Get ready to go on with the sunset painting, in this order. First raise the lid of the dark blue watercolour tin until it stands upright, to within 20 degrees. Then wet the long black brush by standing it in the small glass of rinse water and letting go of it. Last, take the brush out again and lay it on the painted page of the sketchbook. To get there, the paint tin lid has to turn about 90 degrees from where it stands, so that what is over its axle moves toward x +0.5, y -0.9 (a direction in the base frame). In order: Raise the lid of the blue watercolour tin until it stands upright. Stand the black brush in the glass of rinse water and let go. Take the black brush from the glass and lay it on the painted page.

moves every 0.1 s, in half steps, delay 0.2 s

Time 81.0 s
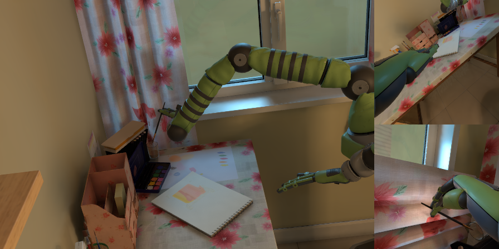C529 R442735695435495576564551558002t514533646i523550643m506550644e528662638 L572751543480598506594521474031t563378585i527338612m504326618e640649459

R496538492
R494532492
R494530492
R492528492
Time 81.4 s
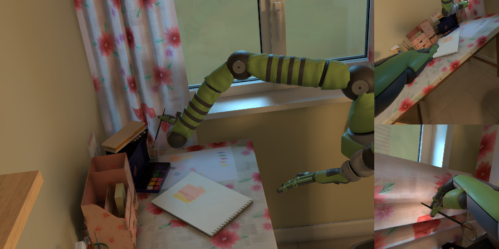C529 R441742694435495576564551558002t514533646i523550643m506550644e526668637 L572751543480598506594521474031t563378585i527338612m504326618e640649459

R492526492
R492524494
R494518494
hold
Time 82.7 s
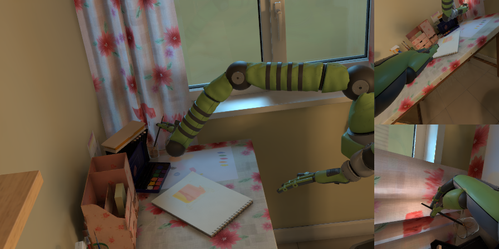C529 R439748692435495576564551558005t514532646i524552644m506552645e525675635 L572751543480598506594521474031t563378585i527338612m504326618e640649459

Rt501490501i500508500m500508500
Rt501486500i500513500m500512500
Rt500483500i500516501m500515500
Rm500511500
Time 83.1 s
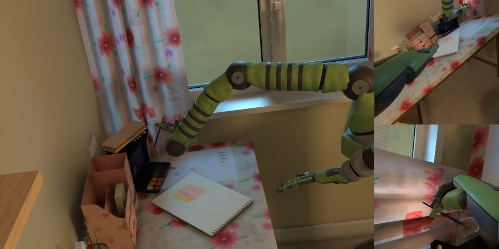C529 R439748692435495576564551558023t515522647i524560643m506560644e525675635 L572751543480598506594521474031t563378585i527338612m504326618e640649459

hold
Rt500497500
Rm500501500
hold
hold
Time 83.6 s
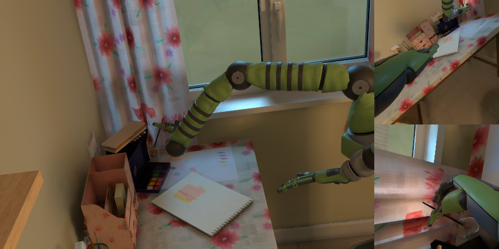C529 R439748692435495576564551558047t514510646i524571644m506571644e525675635 L572751543480598506594521474031t563378585i527338612m504326618e640649459

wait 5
R508498496
R518498486
R528500476
R534500470e502480498
R534500470e504480500
R530500472
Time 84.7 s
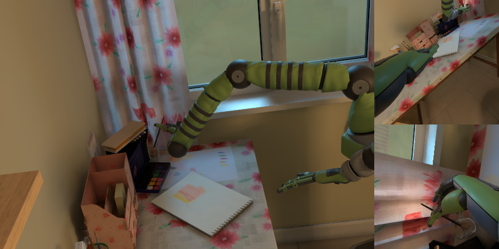C529 R442748689435495576564551558047t514510646i524571644m506571644e525673635 L572751543480598506594521474031t563378585i527338612m504326618e640649459

R524500478
R514498486500500500500
R508496494
hold
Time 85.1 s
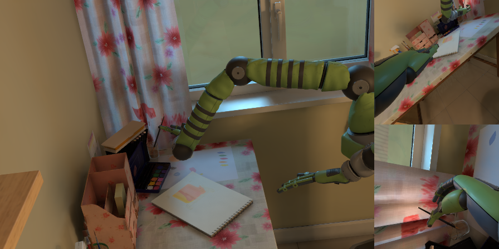C529 R445749685435495576564551558047t514510646i524571644m506571644e525670634 L572751543480598506594521474031t563378585i527338612m504326618e640649459

hold
R496498506t500502500i500496500m500497500
R488498514t500508500i500494500m500491500
R482498520t500511500i500494500m500495500
R478498524t500505500i500494500m500494500
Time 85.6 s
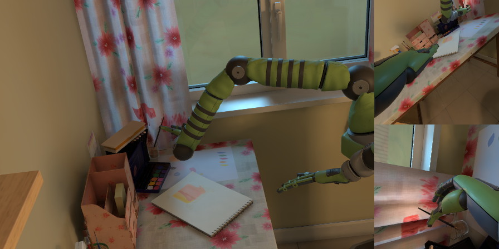C529 R445749686435495576564551558040t514513646i524568644m506568644e525671634 L572751543480598506594521474031t563378585i527338612m504326618e640649459

R478498524i499498499m500499499
R478498524t501504500i499496499m500496499
R480498522t500502500i500498500m500498500
R484498518t500504501i500497500m500499500
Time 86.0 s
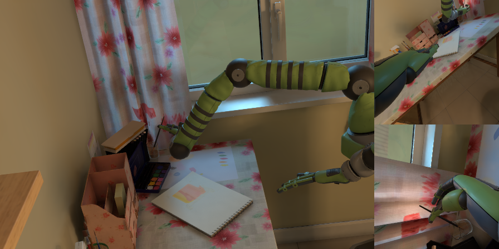C529 R441749690435495576564551558028t515519647i523562643m506563643e525674635 L572751543480598506594521474031t563378585i527338612m504326618e640649459

R492498512t500499500i500500501
Rt500499500
Ri500501500
hold
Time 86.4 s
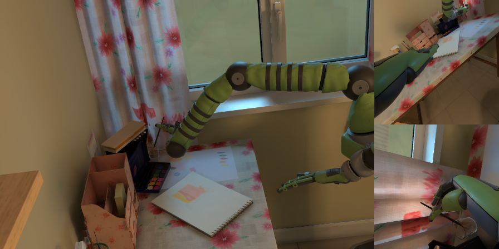C529 R439749692435495576564551558025t515521647i523561644m506561643e525676635 L572751543480598506594521474031t563378585i527338612m504326618e640649459

R502496500
hold
Rt500504500i500495500m500496501
hold
Rt500504500i500495500m500495500
Rt500504500i500495500m500494500
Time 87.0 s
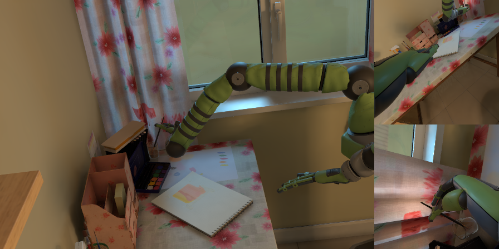C529 R438749692435495576564551558019t515524647i523557644m506559644e525676635 L572751543480598506594521474031t563378585i527338612m504326618e640649459

Ri500495500m500494500
Rt500503500i500495500m500495500
Rt500503500i500495500m500494500
Rt500503500i500495500m500494500
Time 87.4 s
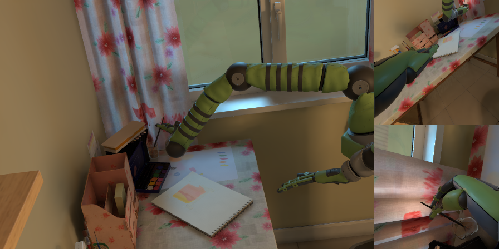C529 R438749692435495576564551558009t515527647i523551644m506552644e525676635 L572751543480598506594521474031t563378585i527338612m504326618e640649459

Rt500503499i500495499m500495499
Rt500503500i499498499m500499499
Rt501509500i499496498m500499498
Rt501514499i498494496m500497497
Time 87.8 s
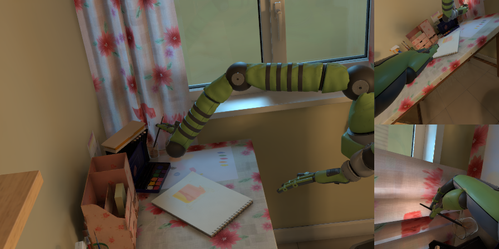C529 R439749692435495576564551558005t515528646i523548644m506548644e525676635 L572751543480598506594521474031t563378585i527338612m504326618e640649459

Rt501512499
Rt501513499i498492496m500494497
Rm500494498
hold
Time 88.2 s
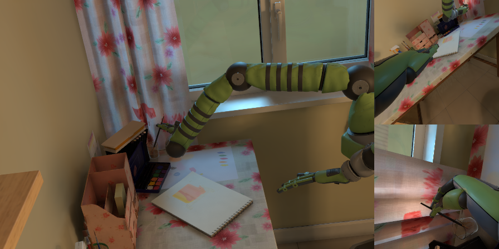C529 R438749692435495576564551558003t515531646i523548643m506548644e525676635 L572751543480598506594521474031t563378585i527338612m504326618e640649459

hold
R508484506
R516470510
R522456514e510456520
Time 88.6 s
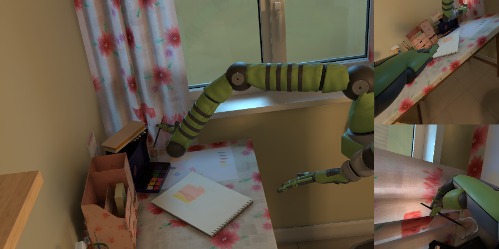C529 R439749692435495576564551558002t515531646i523548643m507548644e525676635 L572751543480598506594521474031t563378585i527338612m504326618e640649459

R524450512
R518438508
R514426500
R516416492498500500500
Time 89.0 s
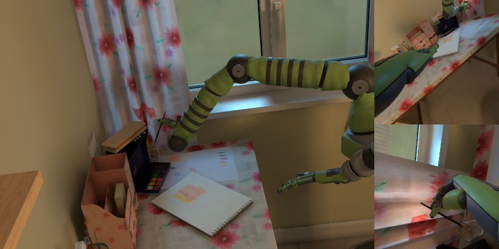C529 R442740694435495576564551558002t515531646i523548643m507548644e526667638 L572751543480598506594521474031t563378585i527338612m504326618e640648459

R524414482496502498500
R546426463490506498500e528412502
R569444441482510496500e534408502
R587460421474512494500e536408500
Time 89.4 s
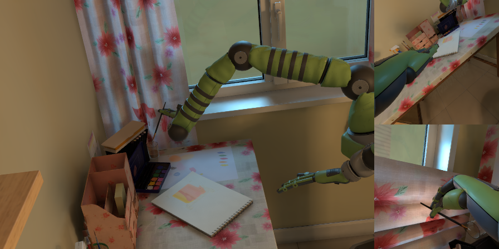C529 R446728691436498577565552556002t515531646i523548643m507548644e530654638 L572752543480598506594521474031t563378585i527338612m504326618e640649459

R591472407468516494500i499492497m499494496e538412496
R579488403462518492500e530432494
R561502405458520493500e522454496
R545514411456522491500
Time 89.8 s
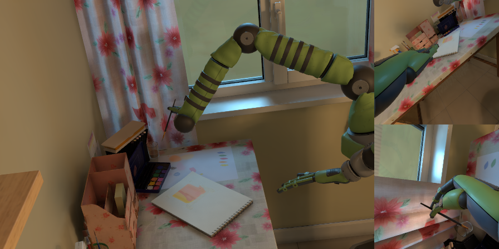C529 R458725679441512580570557543002t515531646i524547644m506548644e536640638 L572751543480598506594521474031t563378585i527338612m504326618e640648459

R535520416456522491500
R531522418456522491500
R531524418454522491500
R529524418454520491500
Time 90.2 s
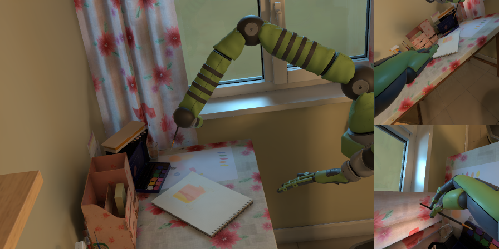C529 R465729665452533581576561520002t515531646i524547644m506548644e538636637 L572751543480598506594521474031t563378585i527338612m504326618e640649459

R529522420454520491500
R529522420454520491500
R529522422454522491500e502510518
R529524422456522491500e500514520
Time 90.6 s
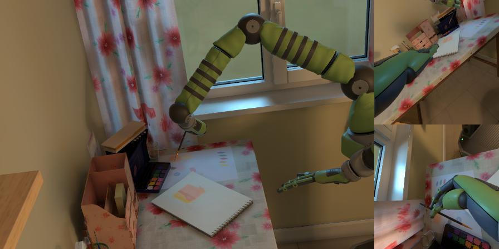C529 R471735650464558573581558493002t515531646i524547644m506548644e539635638 L572751543480598506594521474031t563378585i527338612m504326618e640649459

R529524424456520491500
R529524422456520491500
R529524424454520491500
R529526424454520491500
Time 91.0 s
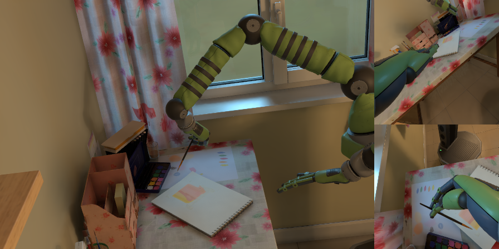C529 R475740638474574562582551473002t515531646i524547644m506548644e539636641 L572751543480598506594521474031t563378585i527338612m504326618e640648459

R529526426454522491500
R529526424456522493500
R529526426456522493500
R531532422454520493500
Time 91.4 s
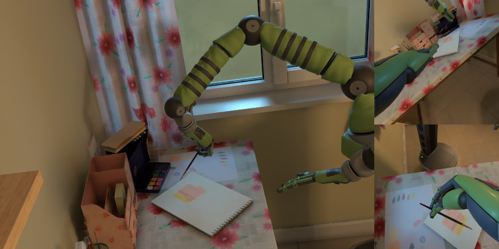C529 R480745625485588545580538453002t515531646i524547644m506548644e539639645 L572751543480598506594521474031t563378585i527338612m504326618e640649459

R533540420454520491500
R533554418458518491500e490556534
R531568420464516492500e484566528
R525574432472512494500t502512500
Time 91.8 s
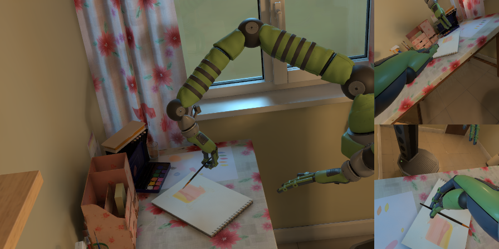C529 R486753609494598521574518436002t515531646i524547644m506548644e538644650 L572751543480598506594521474031t563378585i527338612m504326618e640649459

R519572448480508496500
R514568470
R508562486494502500500
R504550496
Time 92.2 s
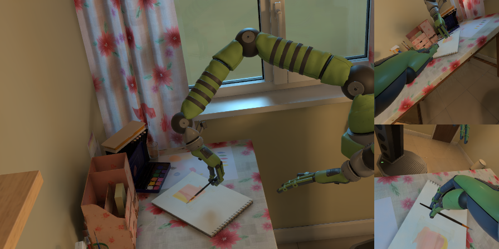C529 R489765601497599511572509431002t515530647i524547644m506548644e536654652 L572751543480598506594521474031t563378585i527338612m504326618e640649459

R502538500
R502526500
R502520500
R502512500
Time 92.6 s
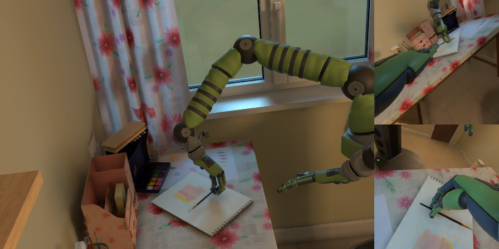C529 R489772601497599510571509431002t515530647i524547644m506548644e534659652 L572751543480598506594521474031t563378585i527338612m504326618e640649459

hold
hold
hold
R502500500502500500500
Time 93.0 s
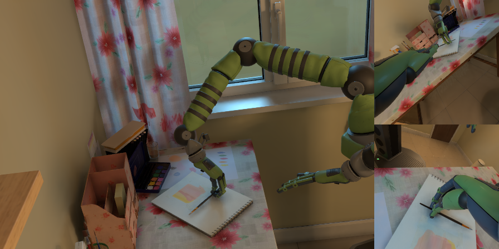C529 R489773600497599510571509431002t515530647i524547644m506548644e534660652 L572751543480598506594521474031t563378585i527338612m504326618e640649459

R502502500502500498500
hold
R502500500502500498500
hold
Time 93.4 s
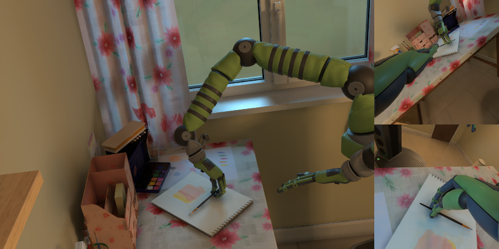C529 R489774601498599511571509431002t515530647i524547644m506548644e533661651 L572751543480598506594521474031t563378585i527338612m504326618e640649459

hold
hold
Rt501506500i499496499m500497499
Rt500501500i500499500m500499500
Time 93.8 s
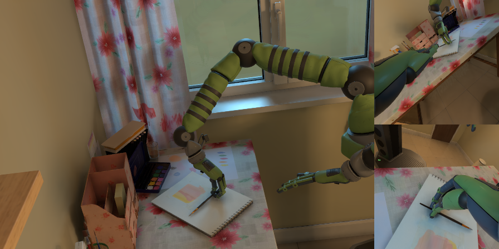C529 R489774601498599511572509431002t515530647i524547644m506548644e533661651 L572751543480598506594521474031t563378585i527338612m504326618e640649459

Rt500499500i500501500m500501500
Rt500499500i500502499m500502499
Rt500498500i500502499m500502499
Rt500497501i500503500m500503500
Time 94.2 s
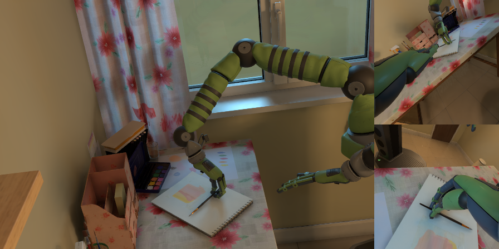C529 R489774601498599511572509431007t515528647i524549644m506550644e533661651 L572751543480598506594521474031t563378585i527338612m504326618e640649459

Rt500491500i500511500m500510500
Rt500486499i499516500m500515500
Rt500483499i499518500m500518500
Ri499512500
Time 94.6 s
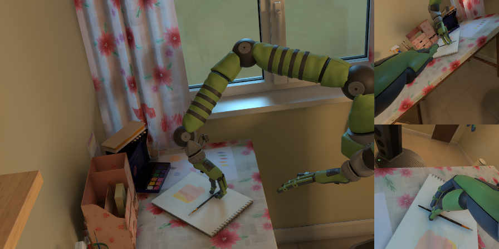C529 R489774601498599511572509431026t515519647i524560643m506560643e533661651 L572751543480598506594521474031t563378585i527338612m504326618e640649459

Rt500495499m500507500
hold
Rm500503501
Rt500499500
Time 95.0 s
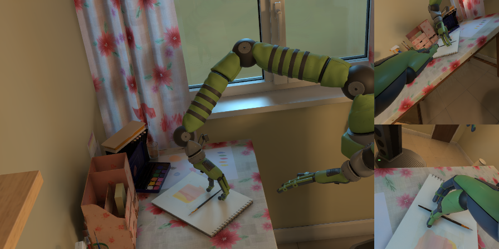C529 R489774601498599511572509431047t515510646i523572643m506572643e533661651 L572751543480598506594521474031t563378585i527338612m504326618e640649459

hold
hold
hold
hold
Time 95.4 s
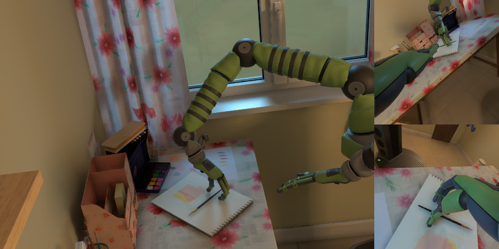C529 R489774601498599511572509431048t515509646i523572643m506572643e533661651 L572751543480598506594521474031t563378585i527338612m504326618e640649459

R504490500
R504472500
R506446500
R512418504m500499500
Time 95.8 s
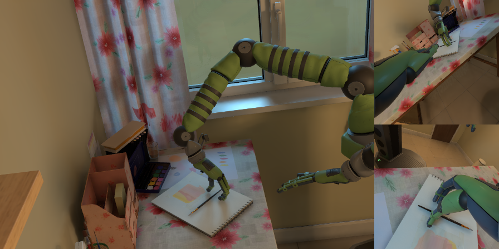C529 R489772601498599511572509431049t515509646i523572643m506574644e533660651 L572752543480598506594521474031t563378585i527338612m504326618e640649459

R528398510
R546388515
R560388521e558404527
R568392523
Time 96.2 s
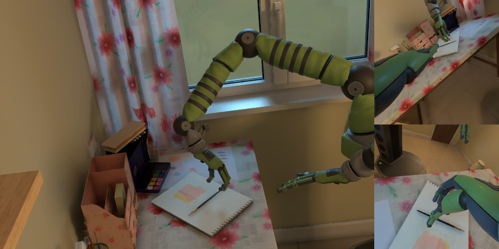C529 R493757602498599511572510431049t515509646i523572643m506573644e538649653 L572751543480598506594521474031t563378585i527338612m504326618e640649459

R566404523
R558416519
R546434513
R534450510
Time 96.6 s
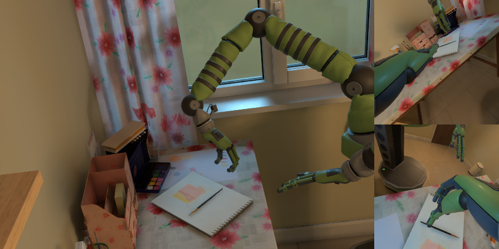C529 R503742606498599511571510431049t515509646i523572643m506573644e549633656 L572751543480598506594521474031t563378585i527338612m504326618e640649459

R524468508
R514482504
hold
hold
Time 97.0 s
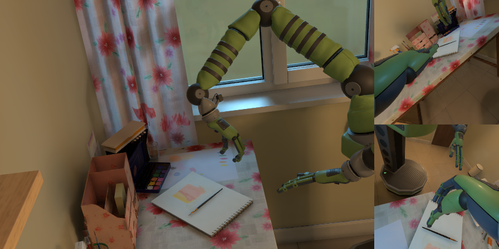C529 R506737607498599511571509431049t515509646i523572643m506573644e553627657 L572751543480598506594521474031t563378585i527338612m504326618e640649459

hold
hold
hold
hold
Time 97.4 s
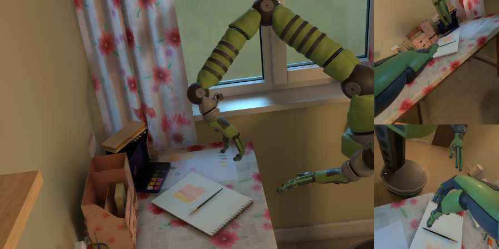C529 R507737607498599511572509431049t515509646i523572643m506573644e553627657 L572751543480598506594521474031t563378585i527338612m504326618e640649459

hold
hold
hold
hold
